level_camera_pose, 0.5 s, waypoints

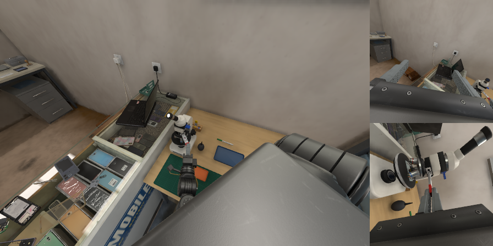R 19 588 358, 5 0 100, 0 -100 0, 5. L -597 198 70, -12 16 98, 99 1 12, 110. Base. Head -33 48. Camera 799, 0 74 67, 100 0 0
R505647339505500600500400500005 L351549267488516598599501512110 B500500500 E500500

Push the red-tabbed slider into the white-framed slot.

R503647343505500600500400500000
